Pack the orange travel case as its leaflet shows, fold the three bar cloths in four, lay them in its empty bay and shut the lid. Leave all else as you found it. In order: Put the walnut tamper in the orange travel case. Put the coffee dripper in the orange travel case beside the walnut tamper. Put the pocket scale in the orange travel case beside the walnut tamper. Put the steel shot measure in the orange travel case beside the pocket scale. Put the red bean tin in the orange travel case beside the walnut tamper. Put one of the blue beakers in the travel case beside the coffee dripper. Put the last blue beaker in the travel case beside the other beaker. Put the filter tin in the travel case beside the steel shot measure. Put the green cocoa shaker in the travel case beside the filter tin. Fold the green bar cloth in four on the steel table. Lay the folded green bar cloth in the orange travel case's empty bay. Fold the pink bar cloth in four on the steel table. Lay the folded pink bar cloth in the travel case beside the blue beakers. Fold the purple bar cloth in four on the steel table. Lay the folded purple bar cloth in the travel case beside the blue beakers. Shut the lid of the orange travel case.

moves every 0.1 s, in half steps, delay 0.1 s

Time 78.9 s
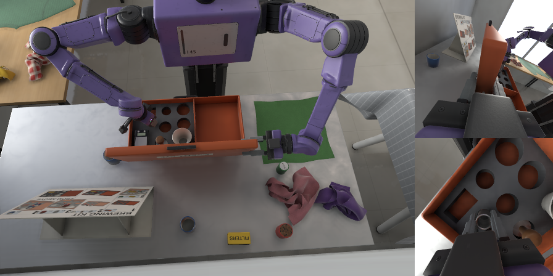C567 R434767385514597521584500445031e362682417 L524725337402519500496475597034e586644382

R502510502
R502510500
R500510500
R500510500
R500508502
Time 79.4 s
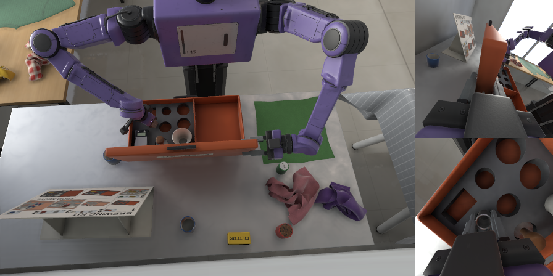C567 R434770385514597521584500445031e363682415 L524725337402519500496475597034e586644382

R500500500
hold
hold
hold
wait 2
R500500500498500500510
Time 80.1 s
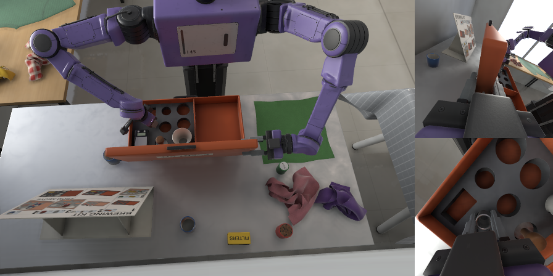C567 R434770385514597521584500445031e363682415 L524725337402519500496475597034e586644382

R500500502498500500509
R500500502
hold
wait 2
R498492500500500500503
R498484498500500500505
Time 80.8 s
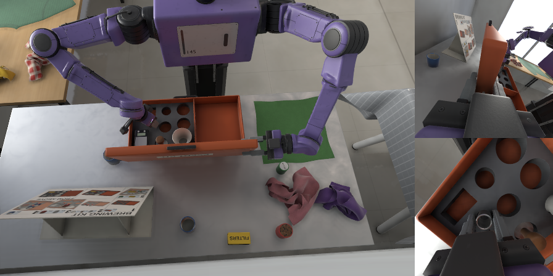C567 R434770385514597521584499445041e363682416 L524725337402519500496475597034e586644382

R496472494
R495462492
R495448484502504502500
R494434477502510502500
R496420468500516502500
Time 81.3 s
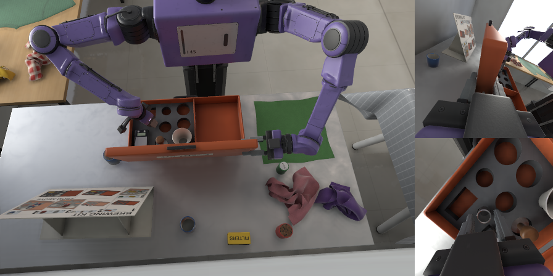C567 R433763383514597521583500444045e362681419 L524725337402519500496475597034e586644382

R497412462500522500500
R500404454500528500500
R500398448500534500500
R502394446500540500500
R504394448500542500500
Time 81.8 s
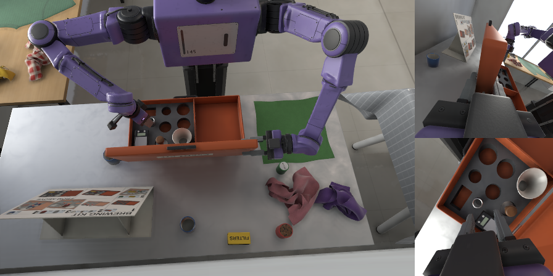C567 R433744374517597518572500430045e362679420 L524725337402519500496475597034e586644382

R504396452502544500500
R505398456502544500500
R507400460500544500500
R509400463500544500500 L500498502
R509400465500544500500 L499496510492500499500
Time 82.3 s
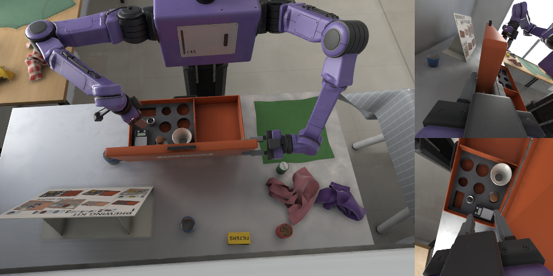C567 R434723365521597512547500412045e362675416 L524725337402519500496475597034e586644382

R509400465500544500500 L500492520486500499500
R509400465500544500500 L500490532478500500500
R509402465500544500503 L499488540474500500500
R511410465500544500500 L498490546468500500500
R515420461500544500504 L498492550466500499500
